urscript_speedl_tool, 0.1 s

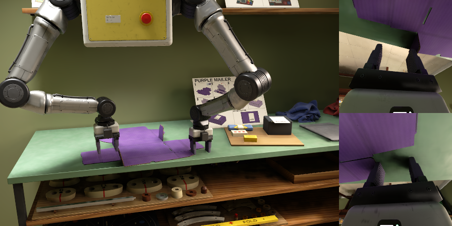R 133 522 1367, 0 100 0, 94 0 33, 60. L -258 459 1233, 0 100 0, 95 0 33, 60. Base. Camera 534, 0 25 97, 100 1 0

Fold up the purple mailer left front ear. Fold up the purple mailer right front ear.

speedl(in_tool([0.000, 0.000, 0.000, 0.00, 0.00, 0.00]), a=5) # right
rq_move(92) # right
speedl(in_tool([0.000, 0.178, 0.065, 0.00, 0.00, 0.00]), a=5) # left
rq_move(92) # left
set_base([0.000, 0.000, 0.00])
